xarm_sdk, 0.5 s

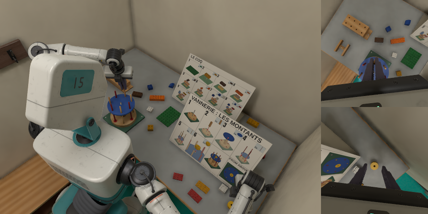R 198 -590 827, 0 0 -100, -95 -32 0, 56. L 464 121 987, 24 11 -96, 41 -91 0, 6. Base. Camera -184 -427 1812, 57 28 -77, 45 -89 0
right.set_servo_cartesian([198.2, -590.0, 827.1, -179.8, 0.1, -71.6])
right.set_gripper_position(374)
left.set_servo_cartesian([464.4, 120.6, 986.8, -179.8, -15.4, 24.2])
left.set_gripper_position(43)
base.move(0.0, 0.0, 0.0)

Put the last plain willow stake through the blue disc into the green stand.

right.set_servo_cartesian([198.3, -589.9, 827.1, -179.8, 0.0, -71.6])
left.set_servo_cartesian([463.9, 120.5, 938.0, -180.0, -15.3, 24.1])
left.set_gripper_position(0)
